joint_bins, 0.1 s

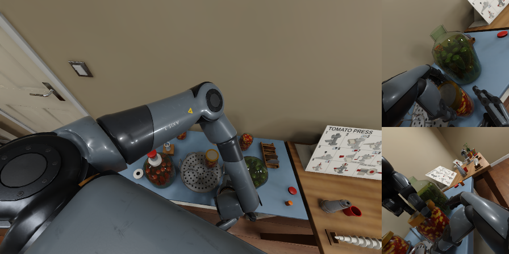R joints 13 17 -114 59 -46 -103 -128, 302 -82 69, 91 35 -22, 36 -93 0, 96, tips 17 -12 122, 29 105 124, 6 106 125, -13 40 63. L joints 88 -1 -121 95 -137 71 -38, 337 -66 129, 1 0 -100, -100 -4 -1, 65, tips 14 -4 124, 27 -85 125, 6 -85 125, -14 -43 57. Torso joints 847. Base. Head 25 53. Camera 118 31 834, 54 25 -80, 42 -91 0

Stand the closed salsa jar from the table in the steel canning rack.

123 132 133 132 120 127 126 255 128 128 128 128 128 128 128 127 128 128 128 128 134 134 133 137 134 133 130 132 128 128 128 128 128 128 128 128 128 128 128 128 128 128 128 128 128 128
